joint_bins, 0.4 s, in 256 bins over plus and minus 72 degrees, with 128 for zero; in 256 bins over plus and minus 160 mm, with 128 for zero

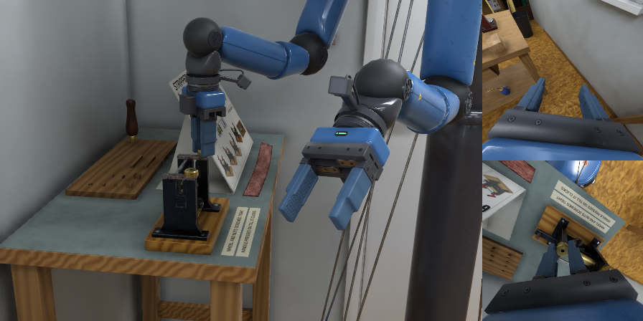R joints -31 21 86 0 -107 10, 491 35 162, 0 0 -100, -36 93 0, 24. L joints 42 -9 119 0 -55 167, 432 532 231, 61 55 -57, 55 -81 -18, 66. Torso joints 845. Base. Camera 660 1135 514, -21 -92 -32, -98 22 1

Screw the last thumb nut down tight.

128 128 128 128 128 213 0 128 128 128 128 128 128 179 128 128 128 128
